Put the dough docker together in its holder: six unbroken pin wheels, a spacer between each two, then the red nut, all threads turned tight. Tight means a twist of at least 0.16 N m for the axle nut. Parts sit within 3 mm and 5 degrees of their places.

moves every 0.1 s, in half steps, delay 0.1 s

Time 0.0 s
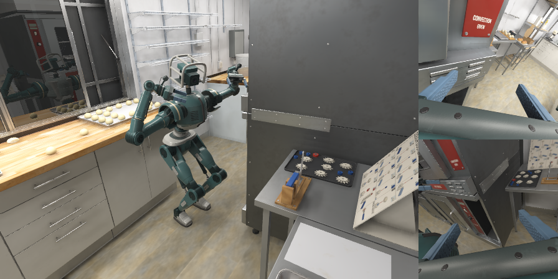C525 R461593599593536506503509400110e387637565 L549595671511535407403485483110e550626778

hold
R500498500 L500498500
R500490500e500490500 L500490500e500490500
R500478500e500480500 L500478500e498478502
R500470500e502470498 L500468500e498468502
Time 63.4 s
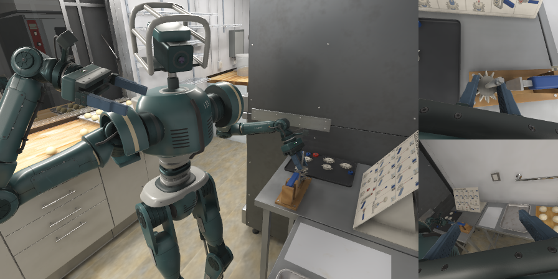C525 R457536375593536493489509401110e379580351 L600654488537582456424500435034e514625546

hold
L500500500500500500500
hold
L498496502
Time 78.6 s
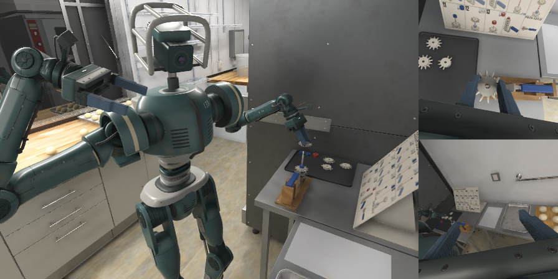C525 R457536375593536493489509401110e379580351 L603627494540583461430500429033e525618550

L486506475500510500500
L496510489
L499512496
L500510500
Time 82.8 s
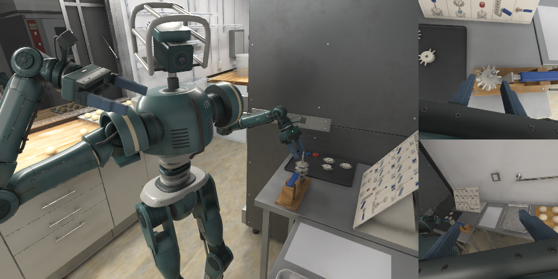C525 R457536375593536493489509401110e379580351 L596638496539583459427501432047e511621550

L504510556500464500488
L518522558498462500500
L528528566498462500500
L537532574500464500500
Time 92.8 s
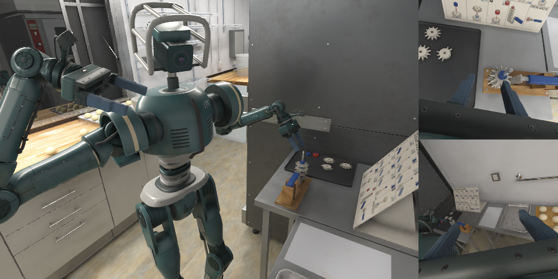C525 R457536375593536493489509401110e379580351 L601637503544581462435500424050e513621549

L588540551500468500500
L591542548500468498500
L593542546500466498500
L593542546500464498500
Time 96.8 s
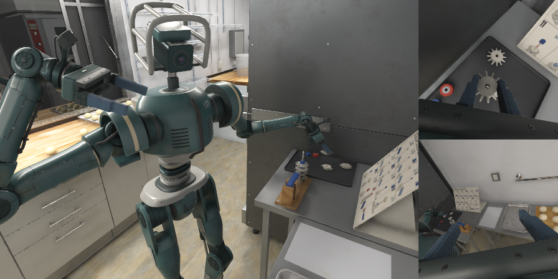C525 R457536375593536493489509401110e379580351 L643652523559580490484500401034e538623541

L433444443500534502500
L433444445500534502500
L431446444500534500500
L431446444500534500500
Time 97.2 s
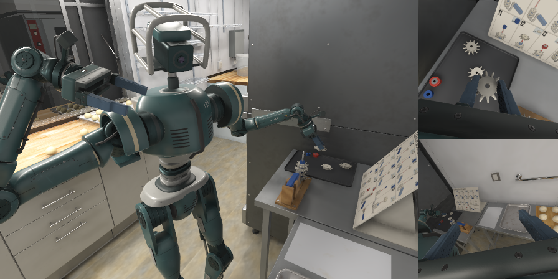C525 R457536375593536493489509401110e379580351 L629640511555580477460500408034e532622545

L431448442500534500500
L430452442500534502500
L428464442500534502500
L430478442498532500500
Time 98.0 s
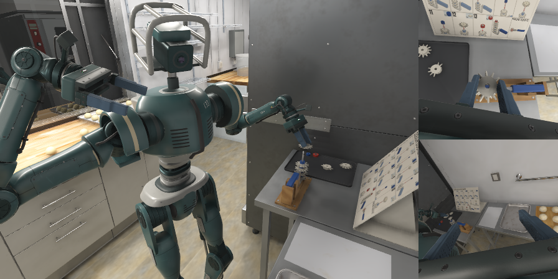C525 R457536375593536493489509401110e379580351 L601626489540580456426501433034e525621548

L496512497
L500510500
hold
hold
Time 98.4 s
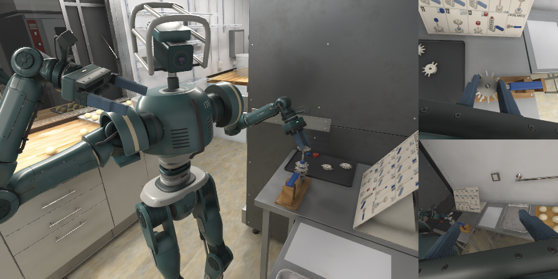C525 R457536375593536493489509401110e379580351 L600629488539581455424500434034e524622548

hold
L500502500
L500508500
L502512500
L502512500
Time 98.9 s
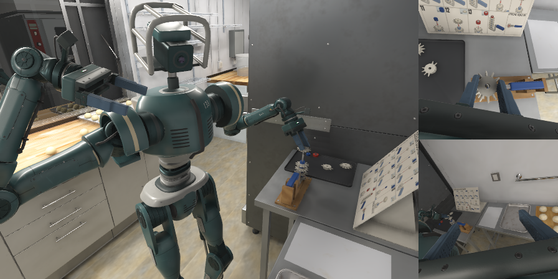C525 R457536375593536493489509401110e379580351 L600630488539581455424500434034e523622547

L500510500
L500510500
L500512500
L500512502
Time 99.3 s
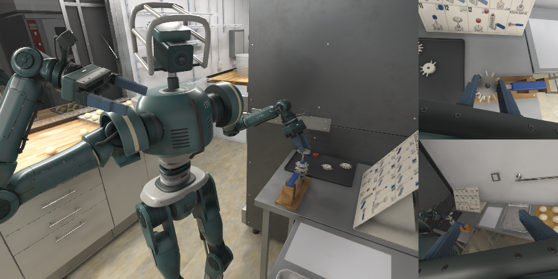C525 R457536375593536493489509401110e379580351 L600632488539581455424500434034e522623547

L500510502
L500510500
L500508500
L500508500
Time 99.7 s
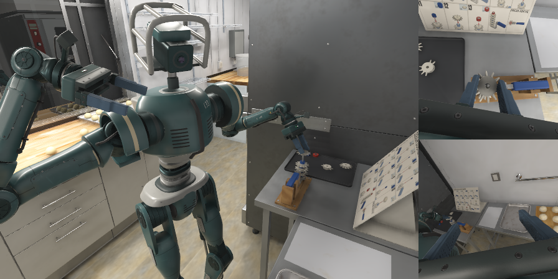C525 R457536375593536493489509401110e379580351 L600634488539580455424500434034e521623547

hold
L500500500500500500500
hold
hold
hold
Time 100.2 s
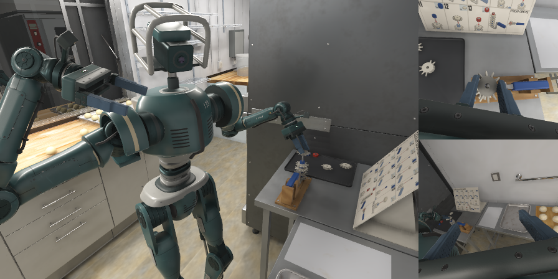C525 R457536375593536493489509401110e379580351 L600634488539580455424500434034e520623547

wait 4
L498500498
L498504498
L500508500
hold
hold
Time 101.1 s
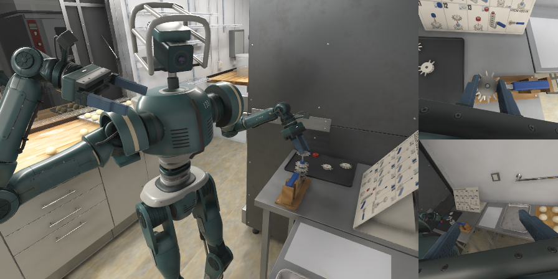C525 R457536375593536493489509401110e379580351 L600635488539580455424500434034e520624547

hold
hold
hold
L500500498
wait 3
L500520500
L500540500
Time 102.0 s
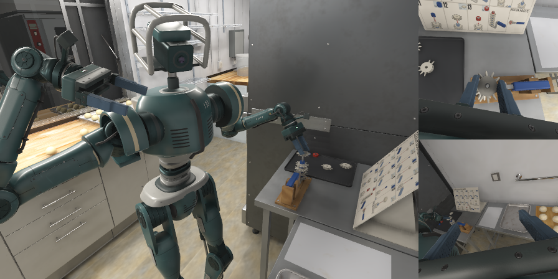C525 R457536375593536493489509401110e379580351 L600635488539580455424500434034e520624547

L500540500
L500528500
L500516500
hold
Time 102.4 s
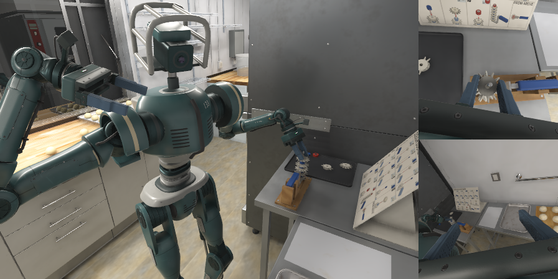C525 R457536375593536493489509401110e379580351 L600642488539580455424500435034e517625545

hold
hold
L500500500500500500514
hold
hold
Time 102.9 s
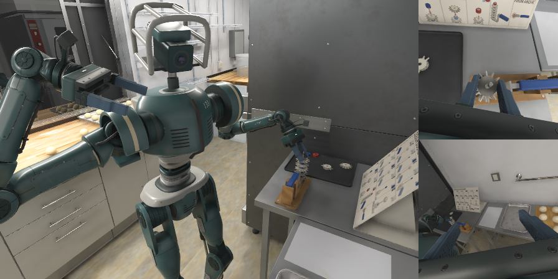C525 R457536375593536493489509401110e379580351 L600643488539580455424500435037e516626545

hold
L495488505
L487470514
L484456530500498502484
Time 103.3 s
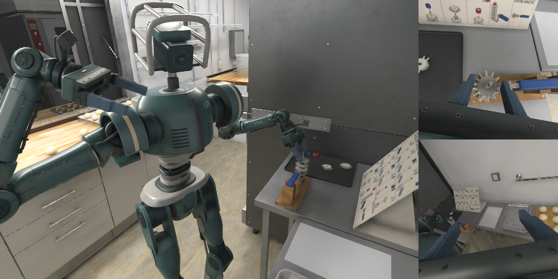C525 R458536375593536493489509401110e379580351 L600642488539580455424500435048e516625545

L487450546500494502500
L505468560500486500500
L528504566500476500500
L548532572500468502500
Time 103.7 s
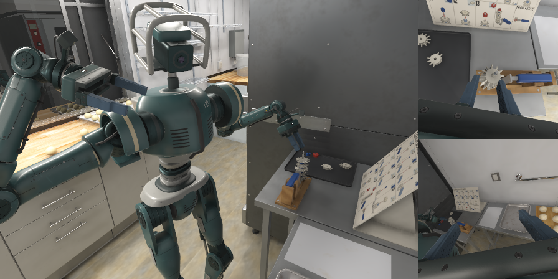C525 R457536375593536493489509401110e379580351 L598633497541580457428500431031e514623548

L555542575500464502500
L557546578502464500500
L555546577502464500500
L555544575502466500500
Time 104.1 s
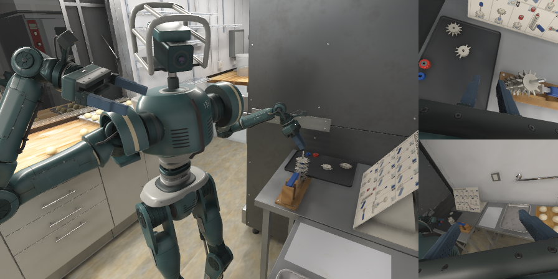C525 R457536375593536493489509401110e379580351 L610643515551581470450499413032e514625546

L557544576500466500500
L557546578500464500500
L555546577502464500500
L553544575502466500500
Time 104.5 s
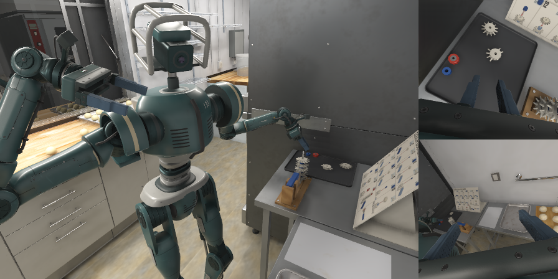C525 R457536375593536493489509401110e379580351 L621651530555581482471499404032e518626544

L551542573500466500500
L545536563500470500500
L534528547502478500500
L521516528502486500500
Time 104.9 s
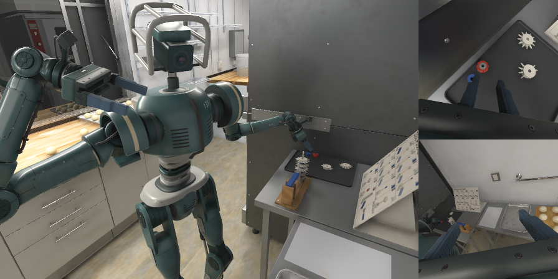C525 R458536375593536493489509401110e379580351 L632661546558582497496499400032e527627542

hold
L502500502
hold
hold
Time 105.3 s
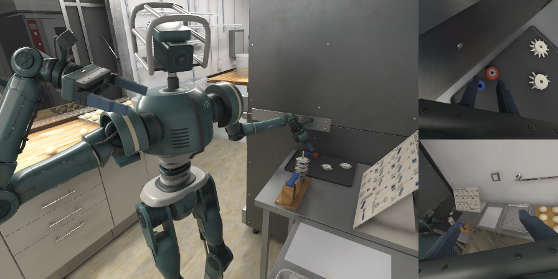C525 R457536375593536493489509401110e379580351 L634662549558582500500500400032e528627542

L500514508
L501524514e501508492
L502528513
L501524506
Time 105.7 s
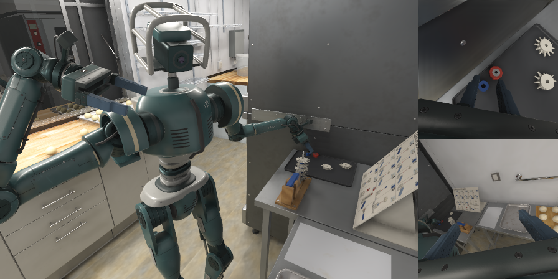C525 R457536375593536493489509401110e379580351 L634665551557582500500500400032e528628541

L500522502
L500520498
L501512492
L500504488
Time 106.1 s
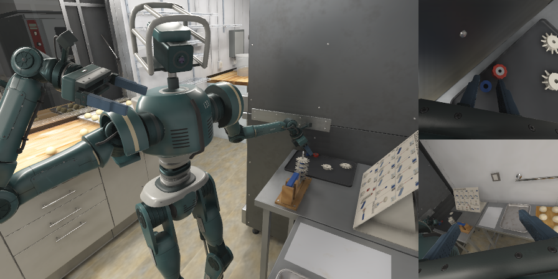C525 R457536375593536493489509401110e379580351 L634670551558582500500500400032e528629540

L500498488
L500500492
L499506496
L500508498
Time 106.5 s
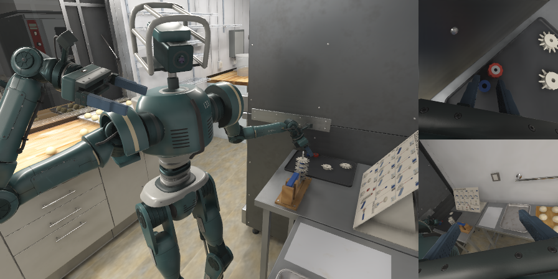C525 R457536375593536493489509401110e379580351 L634670549558582500500500400032e528629539

L500506500
hold
hold
L500500500500500500468
hold
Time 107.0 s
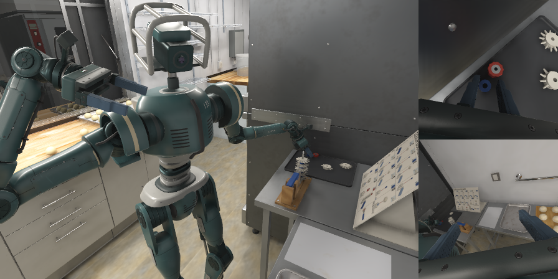C525 R457536375593536493489509401110e379580351 L634671549558582500500500400032e528630539

hold
hold
hold
hold
L498478498
